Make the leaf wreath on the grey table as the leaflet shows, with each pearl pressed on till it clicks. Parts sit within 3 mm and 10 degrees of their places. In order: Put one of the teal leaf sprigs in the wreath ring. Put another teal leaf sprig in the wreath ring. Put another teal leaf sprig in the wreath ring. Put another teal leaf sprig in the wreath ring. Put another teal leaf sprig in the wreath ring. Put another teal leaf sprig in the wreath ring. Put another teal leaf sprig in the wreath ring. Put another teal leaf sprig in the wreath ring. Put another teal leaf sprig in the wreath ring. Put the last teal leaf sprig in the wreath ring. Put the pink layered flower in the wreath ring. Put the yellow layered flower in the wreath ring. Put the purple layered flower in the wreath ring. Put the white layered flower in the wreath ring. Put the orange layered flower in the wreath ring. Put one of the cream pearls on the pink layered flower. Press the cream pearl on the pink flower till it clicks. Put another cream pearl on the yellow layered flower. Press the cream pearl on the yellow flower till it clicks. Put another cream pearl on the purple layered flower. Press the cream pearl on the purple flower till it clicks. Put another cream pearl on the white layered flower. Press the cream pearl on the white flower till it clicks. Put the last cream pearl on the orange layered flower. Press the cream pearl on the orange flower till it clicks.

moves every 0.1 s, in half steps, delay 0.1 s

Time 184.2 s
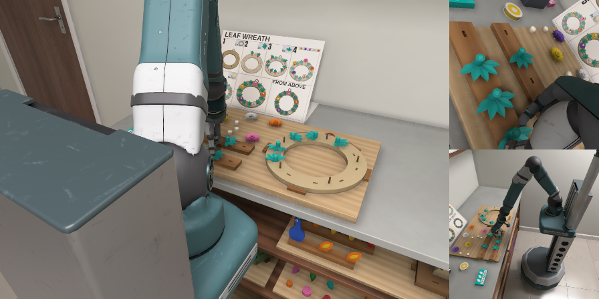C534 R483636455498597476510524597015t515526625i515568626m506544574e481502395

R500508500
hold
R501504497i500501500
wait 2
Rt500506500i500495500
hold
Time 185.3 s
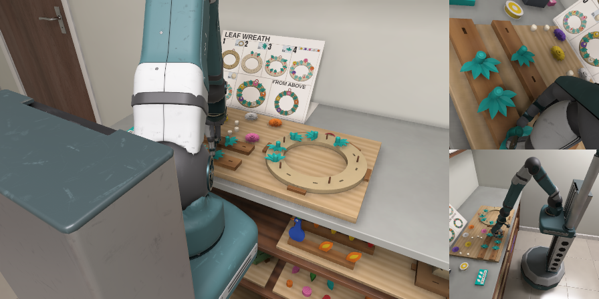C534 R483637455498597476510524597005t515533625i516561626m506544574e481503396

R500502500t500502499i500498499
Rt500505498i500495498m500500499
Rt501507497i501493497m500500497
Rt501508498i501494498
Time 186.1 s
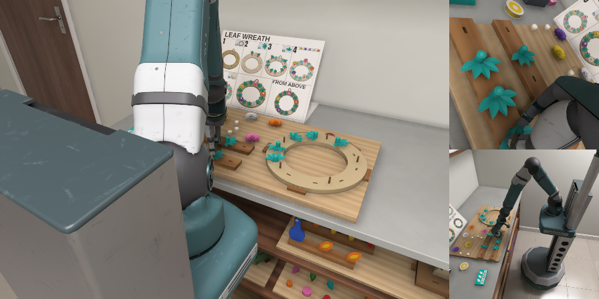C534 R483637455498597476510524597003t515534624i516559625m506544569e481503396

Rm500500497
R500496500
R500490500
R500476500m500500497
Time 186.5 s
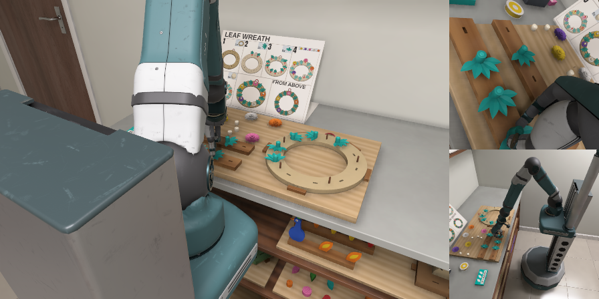C534 R483636455498597476510524597003t515534624i516559625m506544567e481502395

R502458499
R510450493
R528454484501502497500
R555466474501506497500
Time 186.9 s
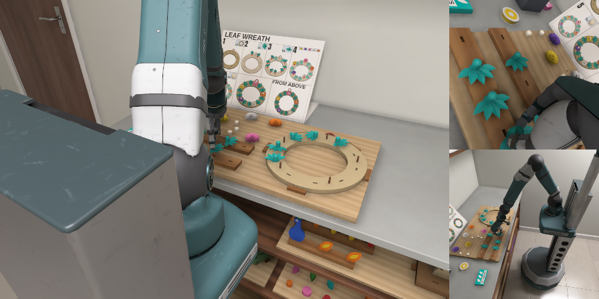C534 R485628455498597476510524597003t515534624i516559625m506544564e481497388

R584480460501512494500
R605492449501514494500
R618498443500516493500
R624500441499518491500
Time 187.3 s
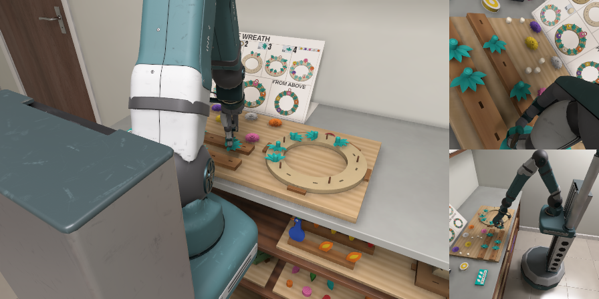C534 R505624444500597477521522595003t515534624i516559625m506544564e488494380

R626500440499518491500
R618502443499516491500
R603504450499514491500
R579514460498512494500
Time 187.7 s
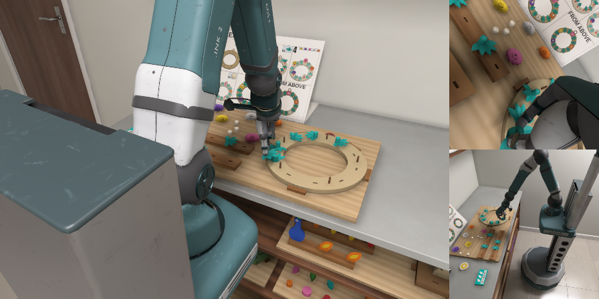C534 R528625433502597477534521592003t515534624i516559625m506544564e496493376

R552528473
R529534486
R515528493499502498500
R507518496
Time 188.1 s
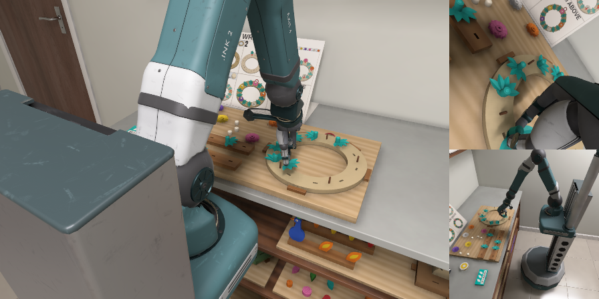C534 R535630430503597476537521590003t515534624i516559625m506544564e501496379

R503510498502500499500
hold
R500502500
hold
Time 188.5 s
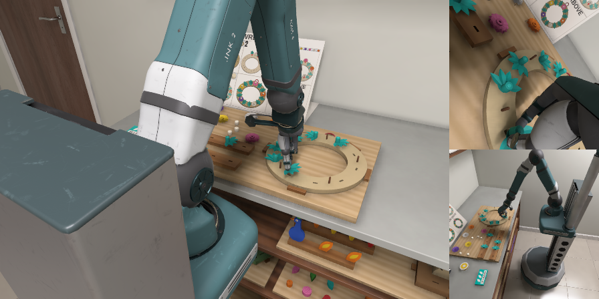C534 R535632430503597477537521590003t515534624i516559625m506544564e502497380

hold
R500504500498498501500
R502510499494496502500
R503512501
R500512500
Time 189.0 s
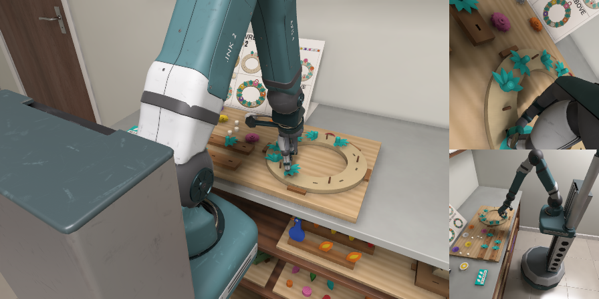C534 R536633429503597474536523591003t515534624i516559625m506544564e503498381

R501512497
R503512498500502500500
R504508499
R503506498
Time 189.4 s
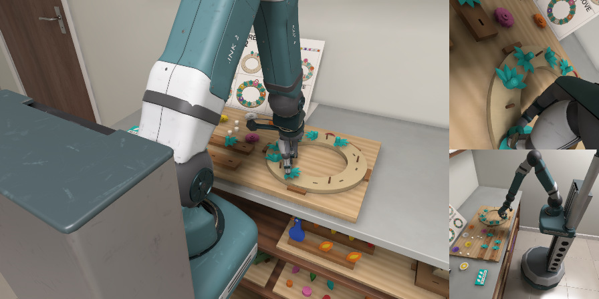C534 R536636429503597474536523590003t515534624i516559625m506544564e504500383

hold
hold
hold
hold
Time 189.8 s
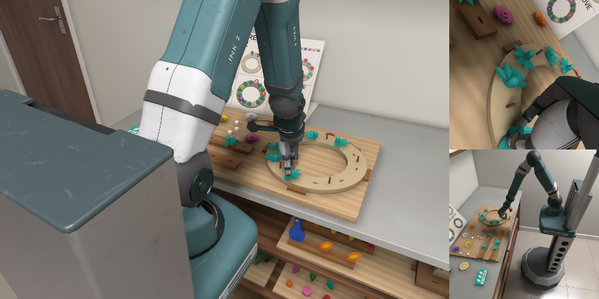C534 R536636429503597474536523590003t516534624i516559625m506544564e505500383

Rt500503499i500497499
Rt500499500i500499500
Rt500498500i500502500
R500502500t500496500i500504500
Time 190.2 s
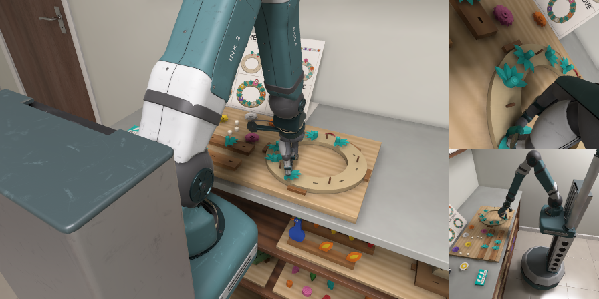C534 R536636429503597474536523590005t515532625i516561625m506544564e505500383

Rt500492500i500508500m500500502
R500498500t500493500i499509500m500498504
R500490500t500496500i499510501m500499507
R498480501i499508500
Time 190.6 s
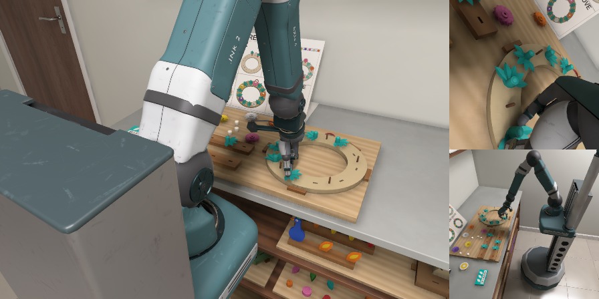C534 R536636429503597474536523590015t515526625i515569625m506543568e504499382

R496464505i499500500m500500504
R489456512501498502500i500497500m500500502
R473464532501496502500i500496500m500500502
R456480553501492504500
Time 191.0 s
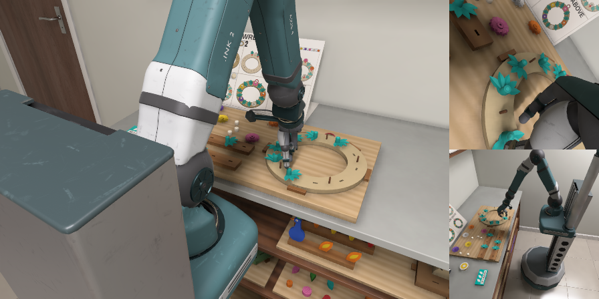C534 R533628432502597475535523591015t515525625i515569625m506543572e500496379

R435492576502490506500m500501502
R420498590502488506500
R412500600503488508500
R411500601503490508500
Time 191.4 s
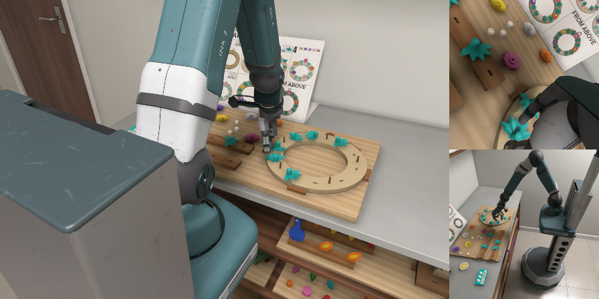C534 R519627450500597476526524594016t515525625i515569625m506544574e494498386

R410500599503492508500
R413500594502492506500
R425500580502494506500
R444502560
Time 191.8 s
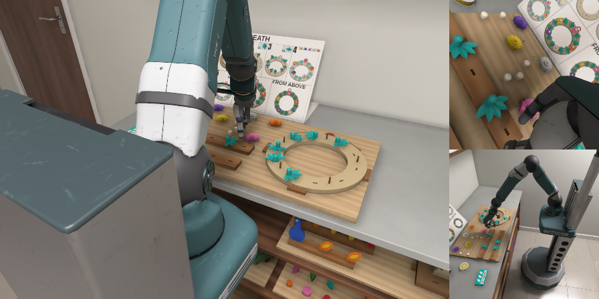C534 R502627469497597476519524595016t515525625i515569625m506544574e488504395

R466510536502500503500
R484516515501500502500
R493514504
R496508501
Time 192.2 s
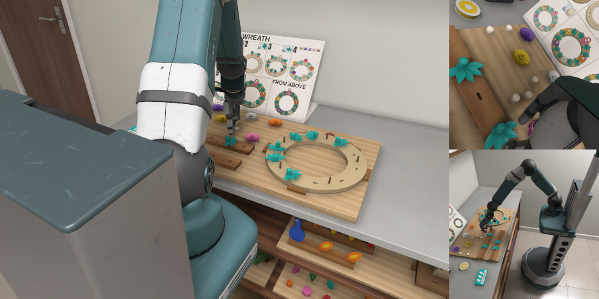C534 R498629474495597476519524595016t515525625i515569625m506544574e487507399

R498504501
R500502500
hold
hold
R493504500500498500500
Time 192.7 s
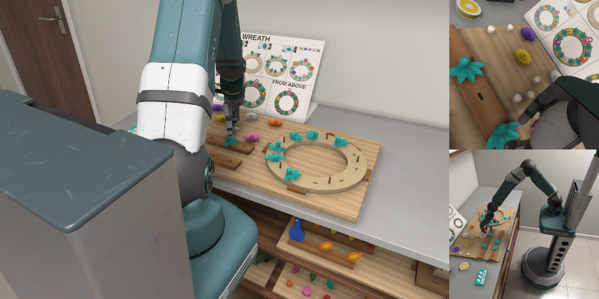C534 R497630474495597476519524595016t515525625i515569625m506544574e487507399

R487506502500496500500
R485510503
R488512503500498500500
R494516502
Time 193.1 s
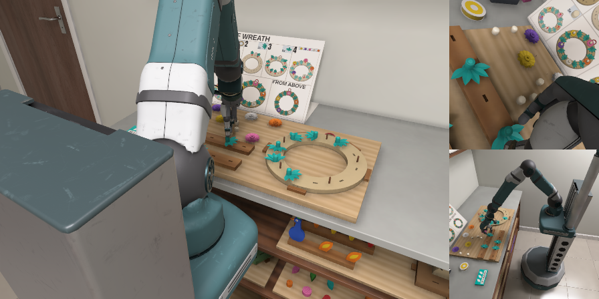C534 R495632474496597476517524596016t515525625i515569625m506544574e486508401

R497518499
R499520498
R500518500
R500512500
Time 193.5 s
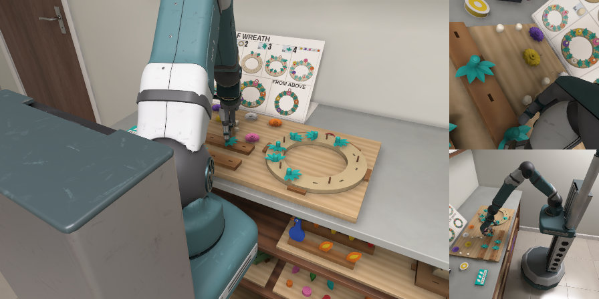C534 R495636474496597476516524596016t515525625i515569625m506544574e486510403

R500508500
hold
R500504500
hold
hold
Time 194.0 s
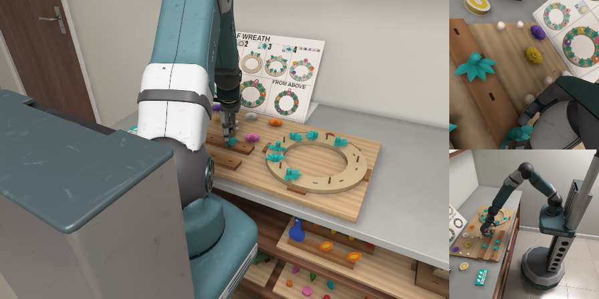C534 R495637475496597477516524596015t515525625i515567625m506544574e486511403

Rt500505500i500497501
hold
Rt500505500i500496500
Rt500505500i501493500
Rt500505500i501493500
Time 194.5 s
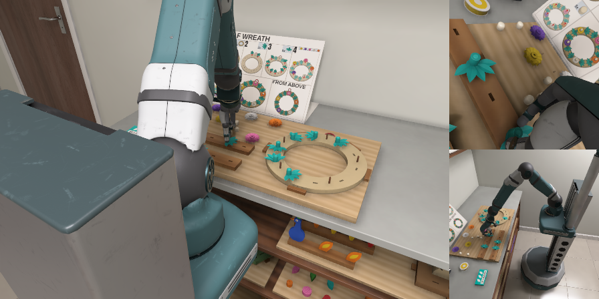C534 R495637475496597477516524596006t515532625i516562626m506544574e486511403

Rt500505500
Rt500500499i501494500
Rt500504499i500495499
Rt500508497i501492497m500500497
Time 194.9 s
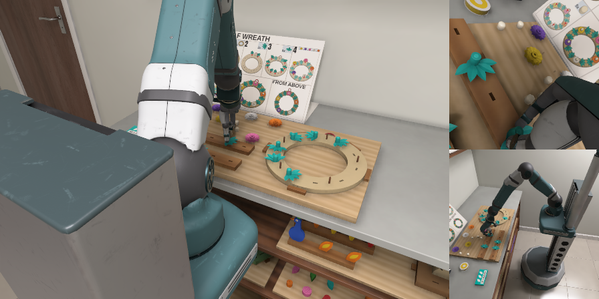C534 R494637475496597477516524596004t515532625i516558626m506544574e486511403

hold
Rt501510498i501493498m500500497
Rt501509498i501492498m500500497
Rm500500497
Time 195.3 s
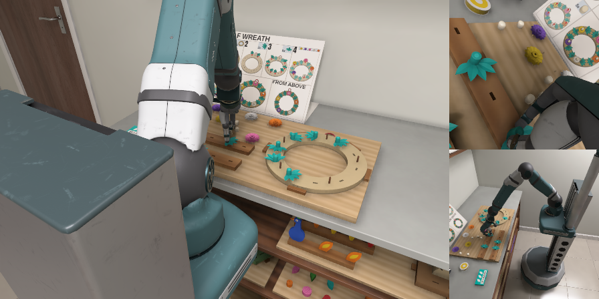C534 R494637475496597476516524596003t515533625i516558626m506544571e486511404

hold
Rm500500497
R500500500
R500494500
R500484500m500500497
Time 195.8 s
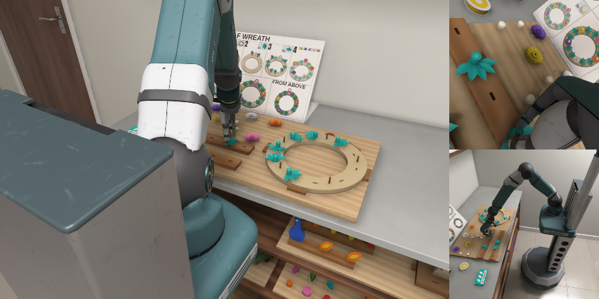C534 R494637475496597476516524596003t515533625i516558626m507544567e486510403

R501466497
R502452496498502501500
R513450491496514505500
R527460483495528510500
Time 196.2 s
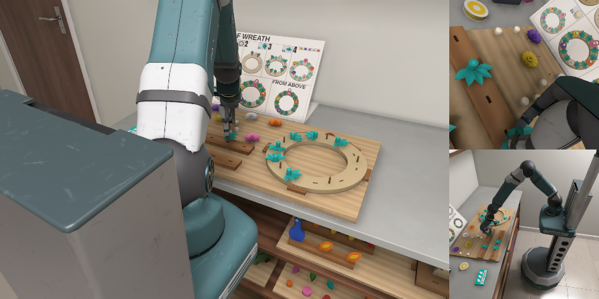C534 R495629474495597476518525595003t515533625i516558626m507544564e486506399

R547476469491548515500
R562488455487564520500
R571498447486576523500
R574502442486582523500
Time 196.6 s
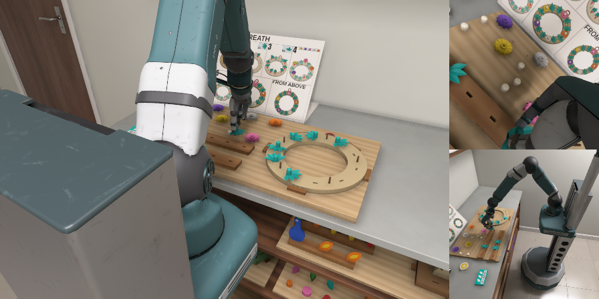C534 R506624465470592477554537576003t515533625i516558626m507544564e491503394

R576504437485584521500
R575504435486586519500
R572504434486586519500
R571502433485586517500
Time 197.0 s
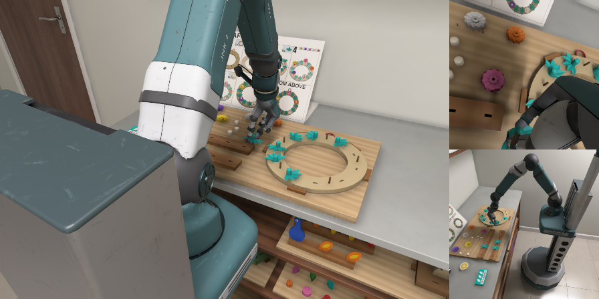C534 R518625454449585492579551534003t515533625i516558626m507544564e499502389

R568502432484584515500
R564504430483586514500
R561504432484586513500
R557502434483584511500
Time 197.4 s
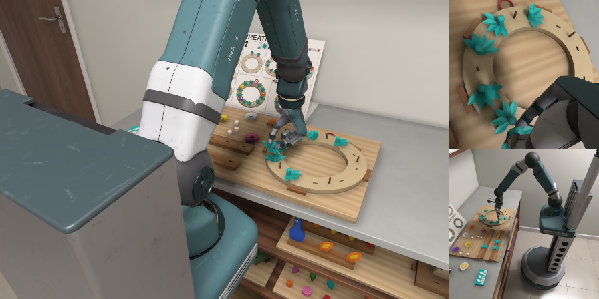C534 R531625441443580518576560476003t515533625i516558626m507544564e505501384

R556500435482584509500
R552498437479584509500
R549498440478582507500
R547500443478578507500
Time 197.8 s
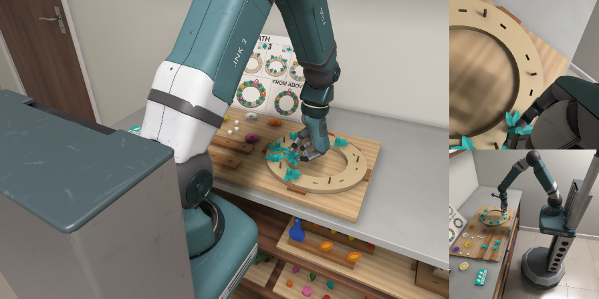C534 R545625426458581541537556426003t515533625i516558626m507544564e511501380

R541502452479570504500
R534504464481558503500
R522518479487538502500
R510532489491520501500
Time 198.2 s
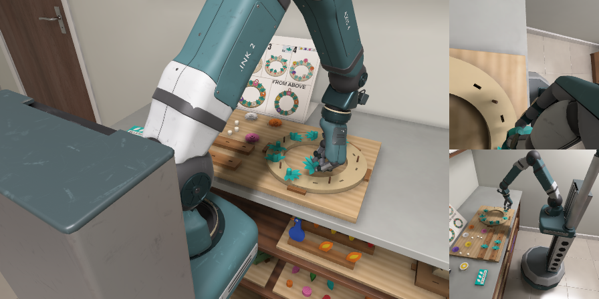C534 R553626418474585545502547412003t515533625i516558626m507544564e517503378

R503532498496508501500
R500524500
R498514501
R498506501
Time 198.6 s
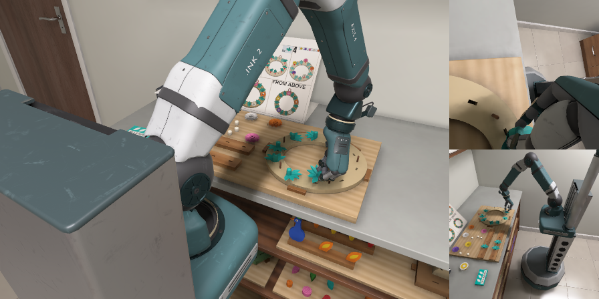C534 R554632417476586544497545411003t515533625i516558626m507544564e520507380

hold
R500502500
hold
hold
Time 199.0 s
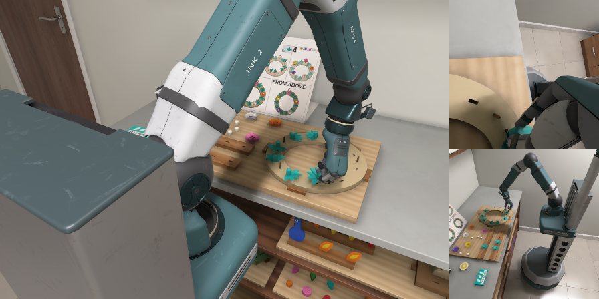C534 R554632417476586544497545411003t515533625i516558626m507544564e520507381

hold
R499504498
R501508497502498499500
R501512497
R499512498
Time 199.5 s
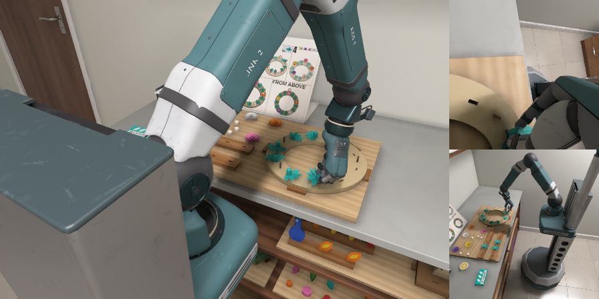C534 R554634416476586545498545411003t515533625i516558626m507544564e520507381

R498508501500498500500
R499506503
R496504505
R494504509500498500500
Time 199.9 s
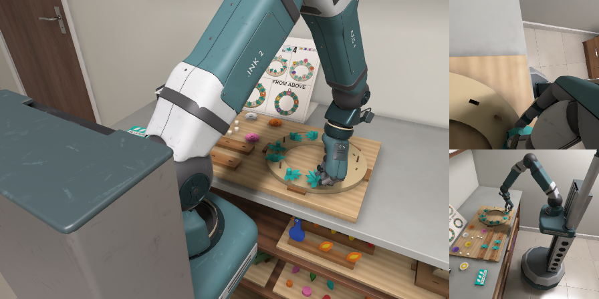C534 R554635416475586544499546411003t515533625i516558626m507544564e521508381

R492500510
R494500509500496500500
R495500508
hold
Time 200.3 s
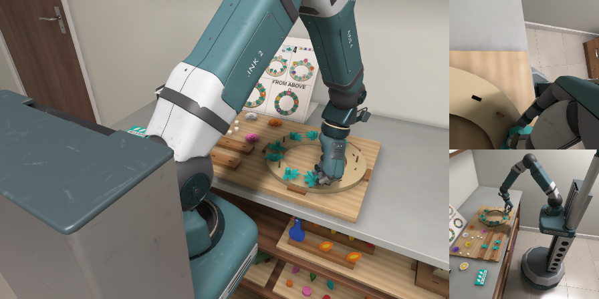C534 R552635418474586544500545411003t515534624i516559626m507544564e520508382

Rt502507498
R501502502
hold
hold
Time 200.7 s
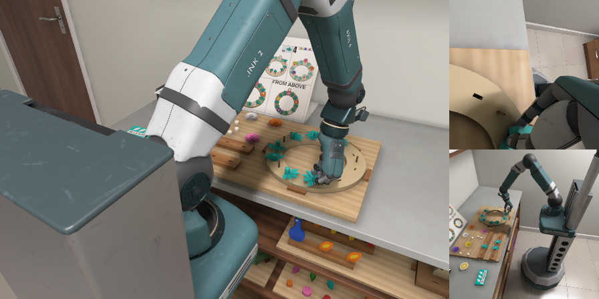C534 R552635418474586544500545411003t516534624i515560626m507544564e520508382

Rt500503499i501495498
R503502501t499500500i500499500
Rt500498500i500502500
R503504498t500496500i499504500
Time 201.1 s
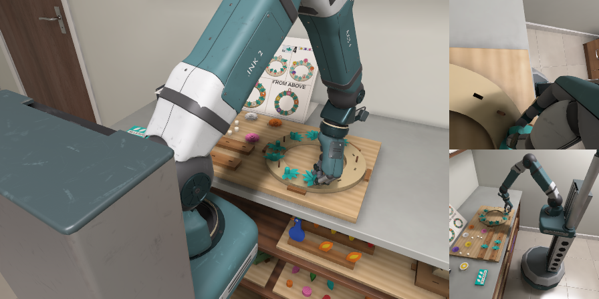C534 R552635418474586544500545411004t516534625i515561626m507544564e520508383

Rt500490500i499510499m500500502
R503500498t500492500
R502490499t500496500i500510499m500499507
R499478498m500500505
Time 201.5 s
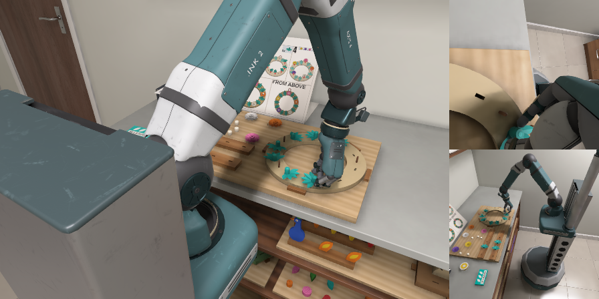C534 R552635418474586544501546411016t515525625i515569625m507544567e520508382

R494464502502496499500i500501500m500500504
R488458508504486499500i500497501m500500504
R473470517509468499500
R456488528515450497500i500497500
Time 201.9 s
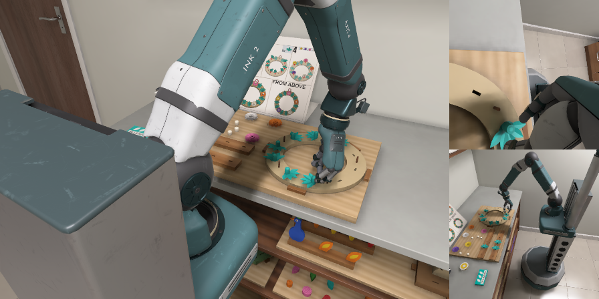C534 R550628419471585544507548412016t515526625i515570626m507543572e515503380

R440498536519436497500
R432500542521424496500
R430502543520418494500
R430500546520418494500
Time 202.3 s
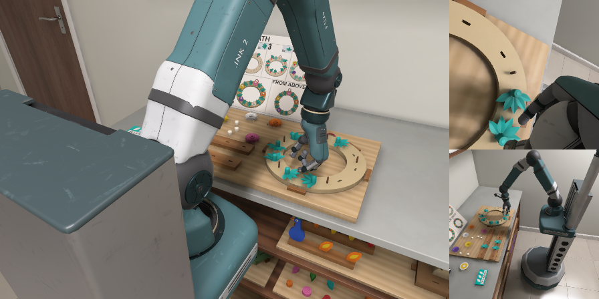C534 R536627428453580537548558434015t516526625i515568625m507543574e507500381

R428500547519416492500
R426500548518416491500
R426498548518414491500
R423498550517414489500
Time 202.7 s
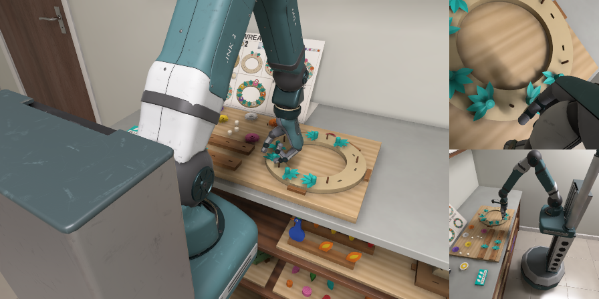C534 R520627437442580514578560483015t516526625i515568625m507543574e499498384

R421498551516414487500
R418498551516414487500
R416498550516414485500
R413498549516414485500
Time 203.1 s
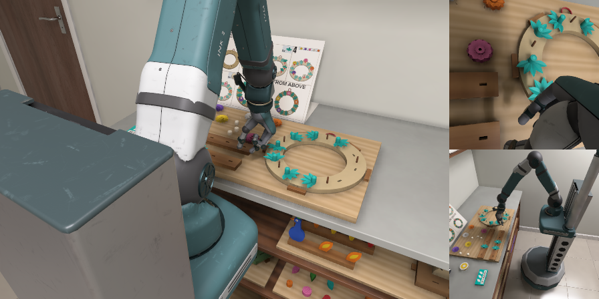C534 R504627446449585487576551540015t516526625i515568625m507543574e491498387

R410498549515414483500
R410498549517414482500
R409498547519416481500
R411498543517422479500
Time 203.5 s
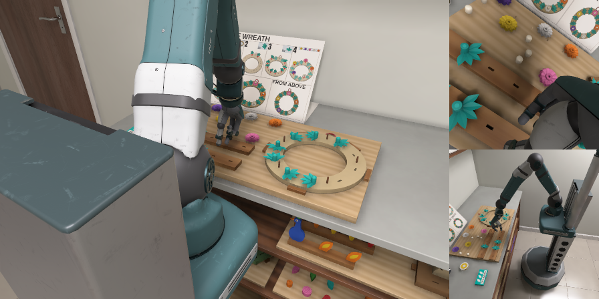C534 R487627456475593472540536584015t516526625i515568625m507543574e482499391

R425498535515436483500
R441500526511452488500
R464510514507472493500
R482518505503488498500
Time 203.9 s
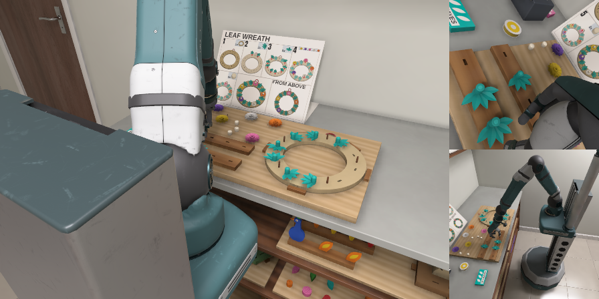C534 R475627463498597475504525597015t516526625i515568625m507543574e477500393

R494516502502496499500
R497508502
hold
hold
